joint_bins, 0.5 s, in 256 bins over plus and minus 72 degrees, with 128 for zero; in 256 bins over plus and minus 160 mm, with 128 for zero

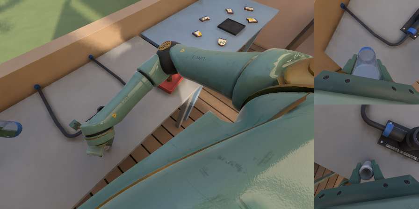R joints 73 8 -108 102 -158 78 39, 358 67 820, 23 24 -94, 73 -69 0, 29. L joints 76 54 -77 107 -148 95 146, 525 277 966, 33 3 -94, -80 -53 -30, 54. Torso joints 354. Base. Camera 114 -39 1374, 40 -29 -87, -59 -81 0

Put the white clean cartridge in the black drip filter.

143 141 139 139 141 138 125 0 128 128 128 128 128 128 128 104 128 128 128 128
